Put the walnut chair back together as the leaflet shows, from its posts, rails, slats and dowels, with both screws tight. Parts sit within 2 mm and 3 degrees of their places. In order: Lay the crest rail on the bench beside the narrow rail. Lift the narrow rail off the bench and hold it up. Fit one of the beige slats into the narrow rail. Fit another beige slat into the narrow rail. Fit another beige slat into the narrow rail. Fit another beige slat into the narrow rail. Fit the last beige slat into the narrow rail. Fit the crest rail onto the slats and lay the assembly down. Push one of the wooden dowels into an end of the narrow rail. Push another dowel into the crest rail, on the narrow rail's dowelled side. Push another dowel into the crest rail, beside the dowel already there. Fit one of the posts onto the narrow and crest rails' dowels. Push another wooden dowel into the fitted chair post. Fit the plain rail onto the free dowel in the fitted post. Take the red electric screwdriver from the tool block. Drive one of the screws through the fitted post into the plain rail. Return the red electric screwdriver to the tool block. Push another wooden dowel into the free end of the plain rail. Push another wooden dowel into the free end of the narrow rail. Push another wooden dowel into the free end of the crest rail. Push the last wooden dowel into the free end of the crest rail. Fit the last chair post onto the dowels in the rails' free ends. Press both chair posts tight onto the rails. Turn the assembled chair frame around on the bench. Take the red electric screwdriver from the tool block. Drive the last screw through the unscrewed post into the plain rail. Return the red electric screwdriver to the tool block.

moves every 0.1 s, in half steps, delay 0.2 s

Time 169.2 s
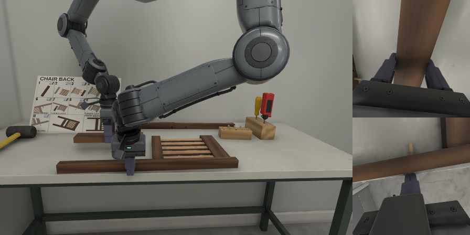C514 R466586401497597526599500513000e540496358 L437577448500600500481500598060e384466496

L533500511500430500500
L535498510499430498500
L535500510502430499500
L535500510502430499500e497516460
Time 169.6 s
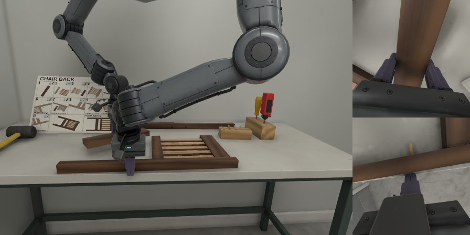C514 R466586401497597526599500513000e540496358 L444576450500600500433500574060e382468490

L535500510500430500500e498516457
L533500511500430500500e500516450
L533506508500432500500e503520442
L531516505500438500500e509522443
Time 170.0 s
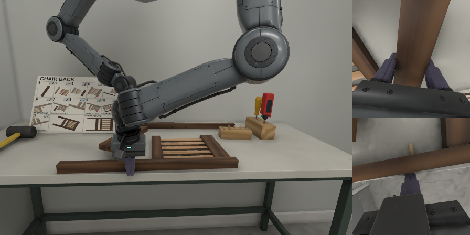C514 R466586401497597526599500513000e540496358 L452577452500600500404500529060e381471481

L523532499500456500500e518524456
L513544494502476499500
L505538493
L502526496
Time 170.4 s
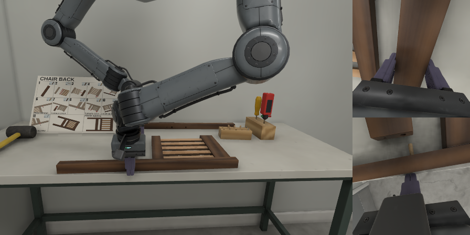C514 R466586401497597526599500513000e540496358 L458582453500600500401500489060e383476469

L502512499
hold
L499500498500500500500
hold
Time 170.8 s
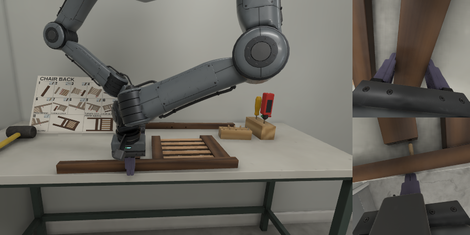C514 R466586401497597526599500513000e540496358 L458587452500600500401500488060e386479467

hold
R501500504 L500498497
R499500508 L501498492
L502500490
L502500493
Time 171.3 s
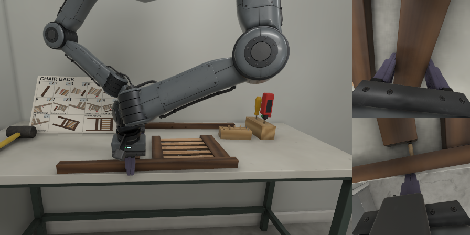C514 R466586402497597526599500513000e540496358 L458587451500600500401500488060e386479466

L502498496
L503500497
L503500497
L504500499500498500500
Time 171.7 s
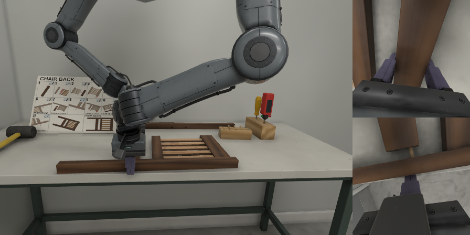C514 R466586402497597526599500513000e540496358 L459587450500600500401500488060e387480466

L503500497
L500500497
L497500497
L496498495
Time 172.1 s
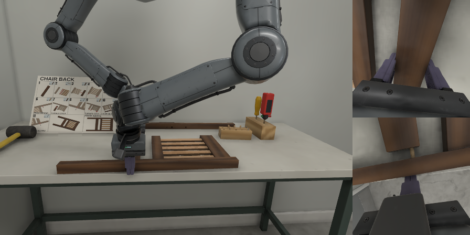C514 R466586402497597526599500513000e540496358 L459587449500600500401500488060e387480466

L496500495
L496500495
hold
R498500501 L499500496
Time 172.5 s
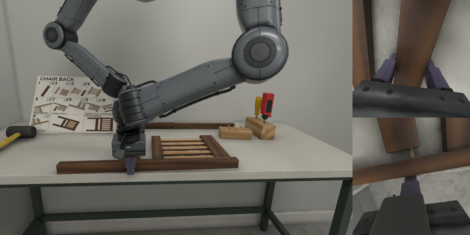C514 R466586402497597526599500513000e540496358 L458587449500600500401500486060e387480466

R498500504 L502500493
R499498508 L504500489
R499498514e502504511 L502498487
R499498517 L502500487
L502500487
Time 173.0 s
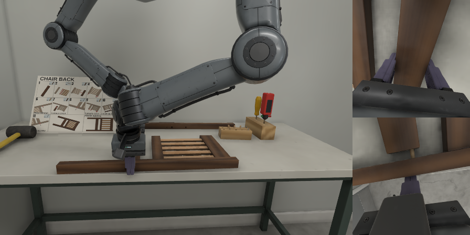C514 R466586402497597525599500513000e539496358 L459587449500600500401500487060e387480466

hold
hold
R497498518 L503498479
R498496523 L503498473
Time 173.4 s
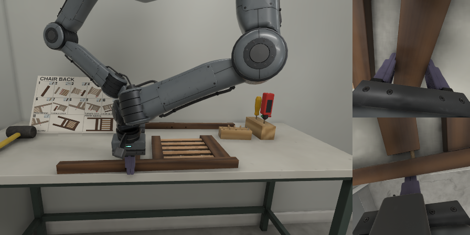C514 R466586402497597524599500513000e540496359 L459587448500600501401500487060e387480466

R498496525 L504500468
R498496528 L506500464
R498496531 L506500458
R497496534 L506498458
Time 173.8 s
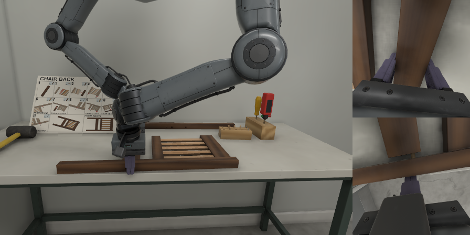C514 R466586402497597523599500513000e540496359 L459587447500600502401500487060e388480466

R497496537 L506498452
R494494539 L505498451
L506498452492502499490
L505498459492502499490
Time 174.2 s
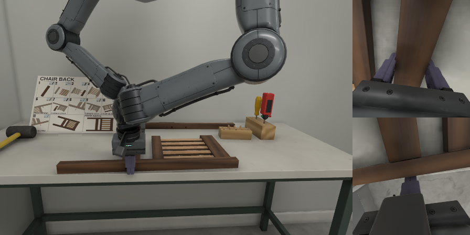C514 R466586403498598521599499514000e540496359 L459587445500600504401500487059e389482466

L504498462492500499490
L504498462490500498490
hold
hold
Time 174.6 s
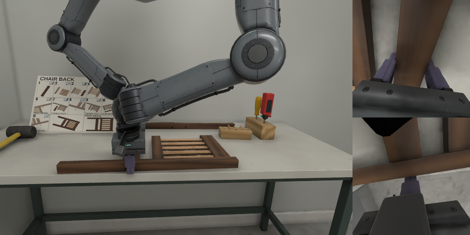C514 R466586403498598521599499514000e539496360 L459587444499600504401500487060e390482466

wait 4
R498498525 L502498475
R499498511 L501498483
R504498499 L501498492
R513492491 L500500500494500500514
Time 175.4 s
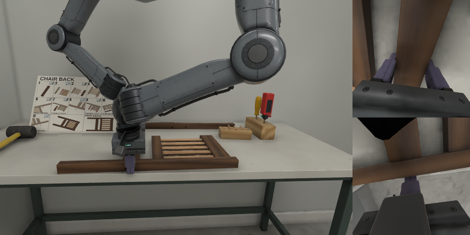C514 R466586403497598522599500513000e539496359 L459587443500600504401500487060e390482465

R540476500
R564458519e567486498
R580450534503500500500e579480500 Le497496503
R584446536e580476495
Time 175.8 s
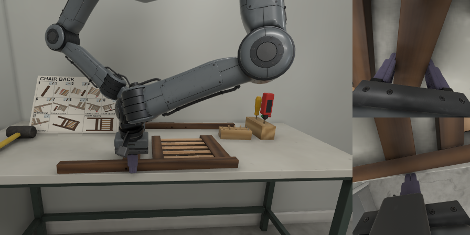C514 R470583402497597525599500513000e544495358 L459587443500600502401500487060e389482465

R585444535e577472489 L500498500
R585444535e572466486 L500494500497500500500
R584444536 L500472500
R585446538503502500500 L500450503500506500460
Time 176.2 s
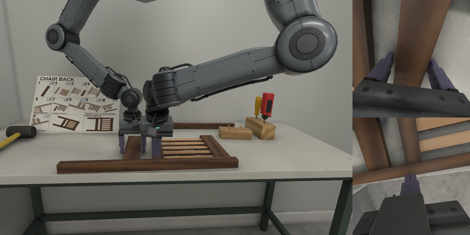C514 R488571410496596526599500513000e562490356 L459587443500600501401500487074e389481465

R587446536 L496446511499528498460
R584446536 L495458522497552497460
R575448535 L496474530496560495500e488478550
R569454531 L497488527496558495460
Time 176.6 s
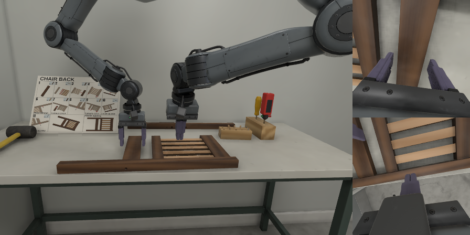C514 R507559417497596527599500512000e575481349 L459579444501600500400501496074e385478469

R563458527e492486460 L494496524497556497460
R562460526 L494496521497552497466
R562462526502500499500 L495496522496550498500
R561462524e497512515 L494496524495552497500
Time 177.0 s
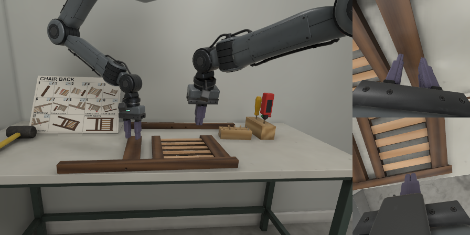C514 R522548424496596528599500511000e576475339 L458575450503600497408504540034e383474480

R565460526e523510546 L495496522496554495500
R571458531500500500500e538504560 L495496528496558495500
R577458537e563484567 L495496528496564495500
R583460545498500501540e584458570 L494494529496568495500
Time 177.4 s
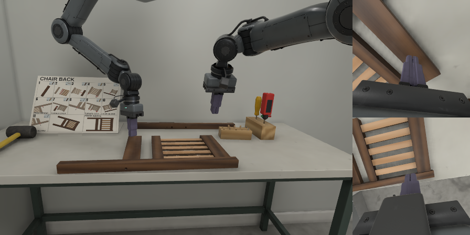C514 R536539430497596529599500511000e576476341 L457574455504600493432508573000e384471487

R587466555500500500540e584444565 L495494531498570494500
R585474562500500500540e574442558 L493494532496572493500
R580484566500500500540e557448554 L489494530497572490500
R580490571500500500540e536466548 L493494532498570489500
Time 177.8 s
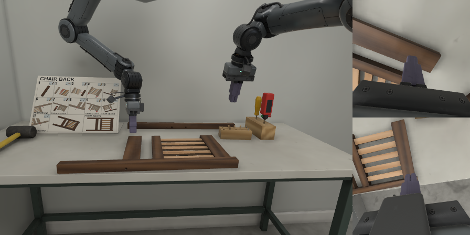C514 R554530440497596530599500511000e591469354 L456573462503599489476512596000e386469496

R579496574501500502540 L492494531497570487500
R578498575501500502539 L493494532497570487500
R575498575 L493494532497570487500
R575498575502500499500 L495494531498570486500
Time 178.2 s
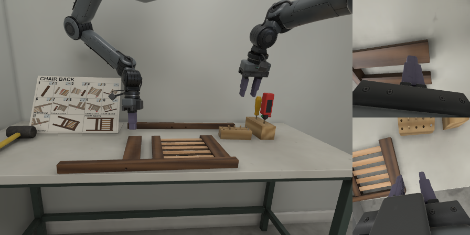C514 R572528455497595530599500511040e600461365 L454571468504599484531514594000e388463504

R576500577 L492494531498570486500
R577500574503500500500 L492494531495570485500
R578498575 L493494532497568487500
R577500574502502499500 L492494528497564487500
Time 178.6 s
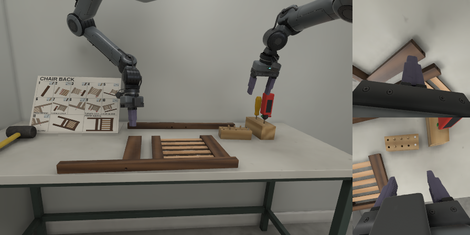C514 R589528471496595530599500511066e601460378 L453570475505598480576509564000e389459510

R574500574 L493496522498554489500
R571500571502500499500 L497496518499538493500
R560498557 L499498508499520496500
R542500540502502499500
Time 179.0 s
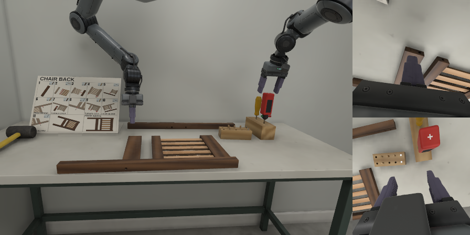C514 R606528488496595531599501510066e601457393 L451569482504597475598501521000e390455514

R518502518
R505502503
L502500499
hold
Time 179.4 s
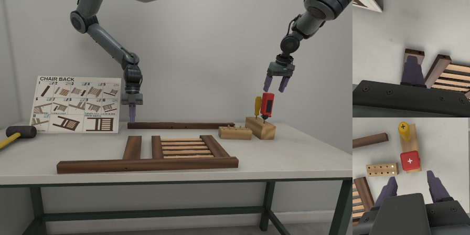C514 R615528497496595532600501510066e600453404 L451568483504597474599500513000e390455514

R500504503
R499522514
R498542525
R496558532
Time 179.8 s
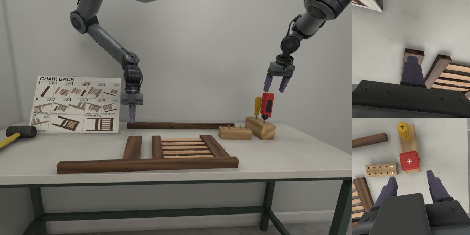C514 R616528497497595532600500510066e600454404 L451568483504597474599500513000e390455514

R496564532
R497560527
R497552521
R499544517
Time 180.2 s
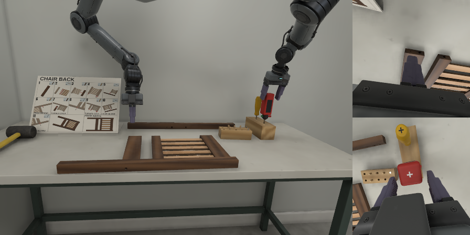C514 R615540504496595532600500510066e594455414 L451568483504597474599500513000e390455514

R499536514
R501520507
hold
hold
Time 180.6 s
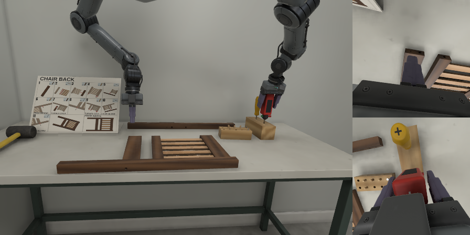C514 R614550508496595532600500510066e587456424 L451568483504597474599500513000e390455514

R500500500500500500460
R498500501500500500460
R498500501500500500460
hold
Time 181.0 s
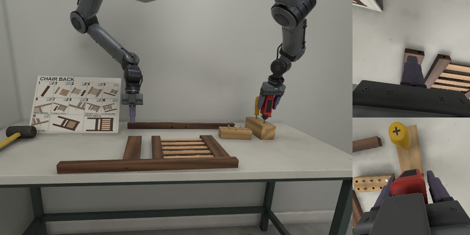C514 R615551508497595532600500510066e586455424 L451568483504597474599500513000e390455514

R500500500500500500460
R500500500500500500460
R502500499500500500490
R502500499500500500490
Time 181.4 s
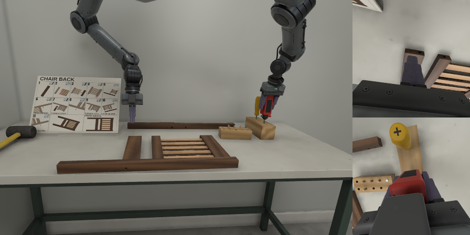C514 R614550508497595532600500510046e586455424 L451568483504597474599500513000e390455514

R500500500500500500490
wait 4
R500478500
R500454500
R503436500
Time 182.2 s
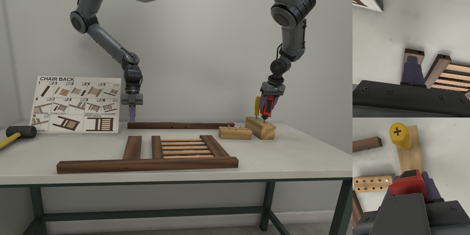C514 R614550508497595532600500510046e586455424 L451568483504597474599500513000e390455514

R500428500
R492420499
R478422495
R447450490e518502466
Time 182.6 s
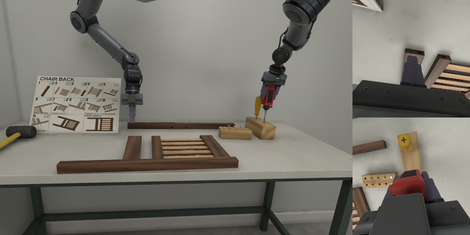C514 R614536508497595532600500510046e592454418 L451568483504597474599500513000e390455514

R418482484e508520464
R404502480
R412508483
R447522490
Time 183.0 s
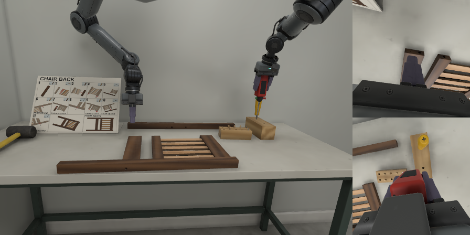C514 R601528505497595532600500510046e596455410 L451568483504597474599500513000e390455514

R480534496
R497524500
hold
R501498502
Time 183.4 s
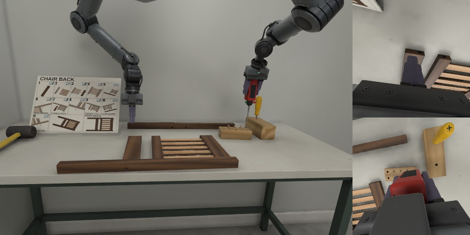C514 R591533503497595532600500510046e594461407 L451568483504597474599500513000e390455514

hold
R500500500
R501510502
R501520502
R500518500
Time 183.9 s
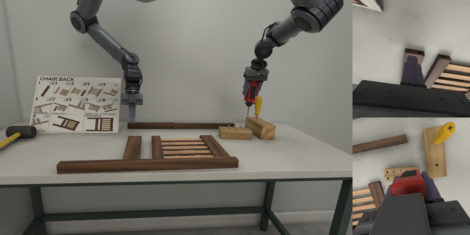C514 R591534503497595532600500510046e593461407 L451568483504597474599500513000e390455514

R500510500
R500508500
R500508500
R500506500
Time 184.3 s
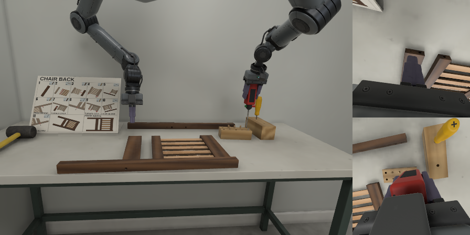C514 R591538503497595532600500510046e593462407 L451568483504597474599500513000e390455514

R500508500
hold
hold
R500494497
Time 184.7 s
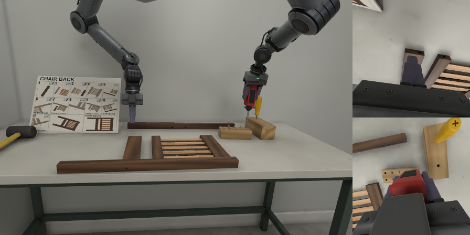C514 R591539503497595532600500510046e592463408 L451568483504597474599500513000e390455514

R502482499
R501468502
R501458502
R501454502
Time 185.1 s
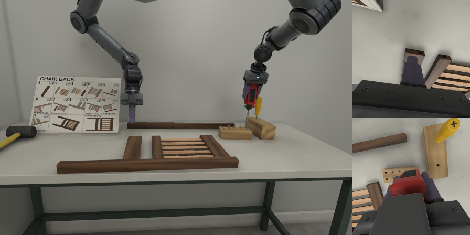C514 R591537503497595532599500510046e593462407 L451568482504597474599500513000e390455514

R500450500
R500452500
R501460502
R501476502
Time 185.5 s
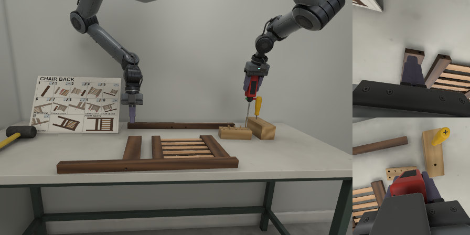C514 R591527503497595532599500510046e595460407 L451568483504597474599500513000e390455514

hold
hold
hold
R500482500
R500466500e514478501
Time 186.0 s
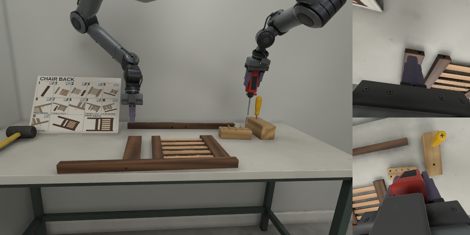C514 R591523503497595532600500510046e595458408 L451568483504597474599500513000e390455514

R501462502e520466501
R502468499e520466501
R500480500500500500500e511480501
Re503494500
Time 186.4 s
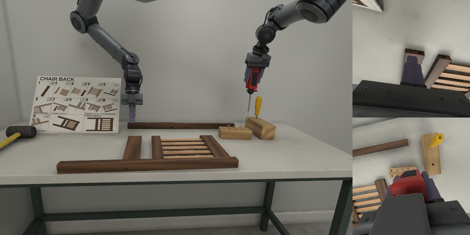C514 R591517503497595532600500510046e598454408 L451568483504597474599500513000e390455514

hold
hold
B499500499
R500498500 B492499490
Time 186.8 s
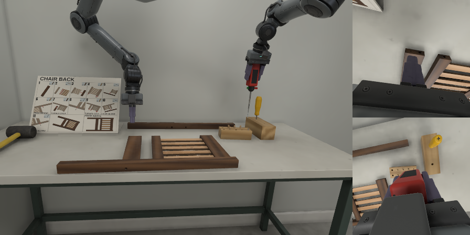C514 R591515503497595532600500510046e599451408 L451568483504597474599500513000e390455514

B478498474
B464497457
B453497444
B448498438
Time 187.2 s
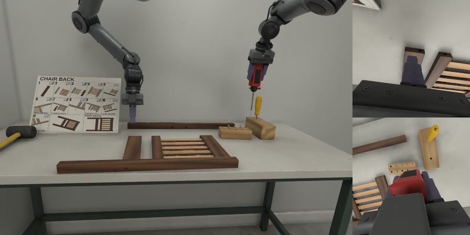C514 R592515493499595532600500505046e596451401 L451568480502597474600499508000e391455514

B448498439
B454498446
B465498458
B480499475
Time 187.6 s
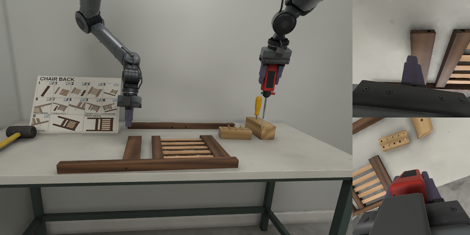C514 R590515453504595532599500486046e579451363 L449569466497597474599500489000e397455512

hold
hold
hold
hold
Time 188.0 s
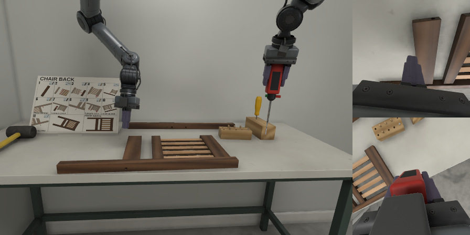C514 R587515440507595532598500480046e567451347 L448568462496597474599500483000e399455510

hold
hold
R480510486502508509500e503500476 L504500526500488500500
R457522468506516519500e499510453 L507502554500476500500
